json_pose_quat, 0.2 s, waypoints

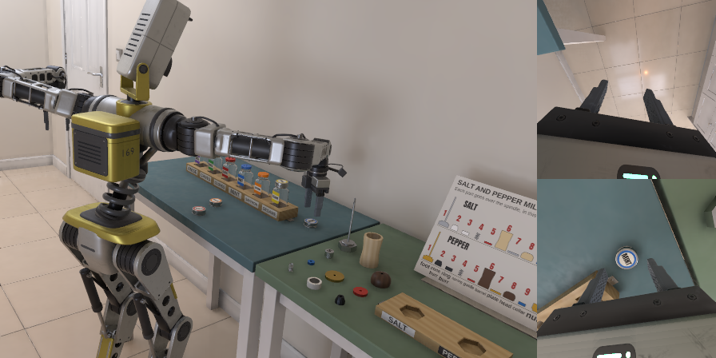R 397 -460 63, 0 0 -100, -65 -76 0, 70. L 215 593 163, 0 0 -100, -74 67 0, 63. Base. Camera -984 -1035 644, 83 45 -32, 50 -86 10
{"right": {"position": [0.397, -0.460, 0.063], "rotation": [0.000, 0.938, -0.348, -0.001], "gripper": 0.070}, "left": {"position": [0.215, 0.593, 0.163], "rotation": [0.001, -0.404, 0.915, 0.001], "gripper": 0.063}, "base": [0.000, 0.000, 0.000]}

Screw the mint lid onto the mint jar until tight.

{"right": {"position": [0.398, -0.461, 0.055], "rotation": [0.000, 0.942, -0.335, -0.001]}, "left": {"position": [0.215, 0.594, 0.163]}}
